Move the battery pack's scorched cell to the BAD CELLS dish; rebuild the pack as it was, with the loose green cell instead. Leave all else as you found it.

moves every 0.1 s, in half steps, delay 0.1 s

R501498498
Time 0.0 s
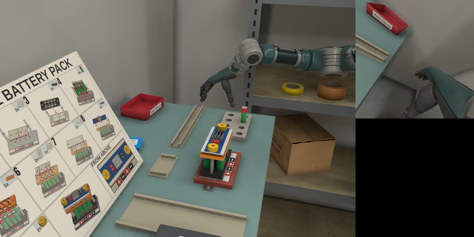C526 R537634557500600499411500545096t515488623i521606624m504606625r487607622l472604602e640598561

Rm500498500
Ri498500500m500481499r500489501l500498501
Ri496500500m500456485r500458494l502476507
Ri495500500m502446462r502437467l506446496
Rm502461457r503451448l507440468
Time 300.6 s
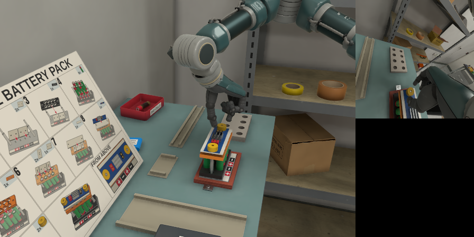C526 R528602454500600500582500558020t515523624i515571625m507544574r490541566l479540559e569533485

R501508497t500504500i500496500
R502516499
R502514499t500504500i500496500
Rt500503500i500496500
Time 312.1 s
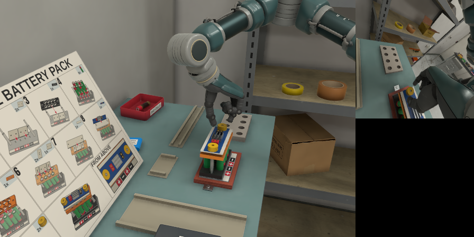C526 R528602454500600500589500546020t515523624i515571625m506544574r490541566l479539559e569534485

hold
hold
hold
hold
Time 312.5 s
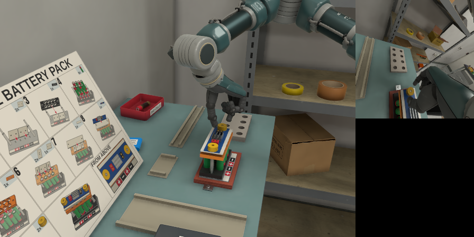C526 R528602454500600500581500558020t515523624i515571625m506544574r490541566l479539559e569533485

R501506497t500503500i499497500
R502514499
R502514499i500496500
Rt500503500i500496500
Ri500496500
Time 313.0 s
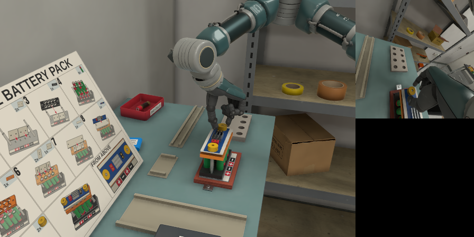C526 R528604454500600500581500558016t515526624i515568625m507544574r490541566l479539559e568534485

R501500497500504500500i500496500
R501500497500518500500t500502501i500501500
R501500497501534502500t500503501i500501500e499500498
R501500497501558502500t500503500
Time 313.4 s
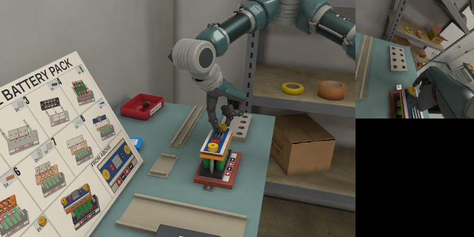C526 R528604454500600500584500554012t515528624i515566626m507544574r490541566l479539559e568535485

R501498497500576500500t500505500
R502498499500584500500t500505500e514512517
R503500498500582500500t500504500
R503500498500568500500t501503499i500495499
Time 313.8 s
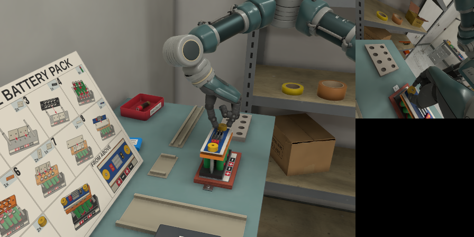C526 R528604454500600500600500509009t514532625i515567626m507544574r490541566l479539559e569536487

R503500498500552500500t503510497i502489497m500500498r500500497l500500499e518506517
R502500499500528500500t503516494i502484495m500500497l500500497
Rt504518494m500500497r500500497l501500497
Ri502485496m500500497r500500497
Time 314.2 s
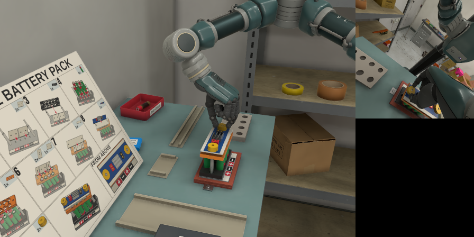C526 R528604454500600500596500472006t513533624i515564625m507544572r490541564l479539558e573537490

Rt504511497i501491498m500500497r500500497l501501498
Rt504506498i501496499m500500497r500500497l500501498
R502502499501508502500r500501498
R503502498501524502500
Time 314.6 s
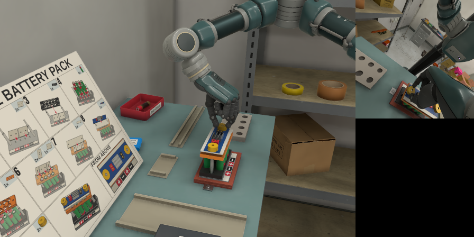C526 R528604454500600500596500471006t512533624i515564625m507544568r490541561l479540555e573537490

R503500498500546500500e521506517
R503500498500568500500
R502500499500582500500
R503502498501586502500t505507499i500495499m500500501r500500501l500500501
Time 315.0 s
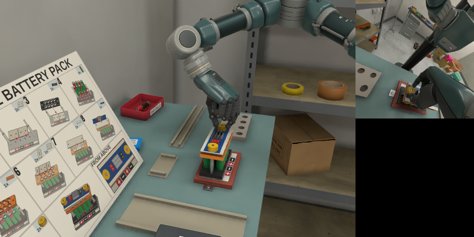C526 R528604454500600500584500445006t513533624i516564625m507544568r490541560l479540554e577538493

R502502496500578500500
R502502496500562500500
R503504498500540500500
R506504498500520500500
